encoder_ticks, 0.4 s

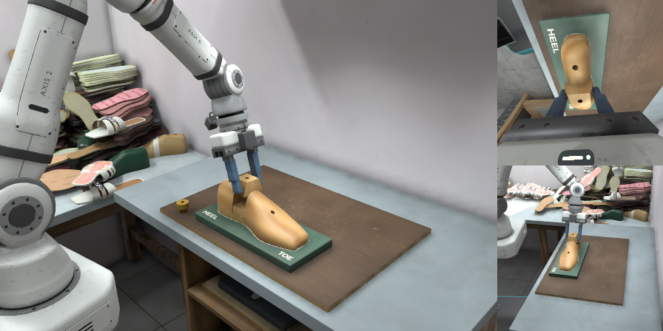R joints 12 21 117 -26 48 107, 485 -162 117, -10 -31 -95, 98 -18 -4, 49. Torso joints 494. Camera -254 -734 568, 73 56 -40, 60 -80 -4
2182,2283,3374,1754,2590,3263,49,494

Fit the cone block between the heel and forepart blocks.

2182,2288,3376,1751,2584,3267,39,494
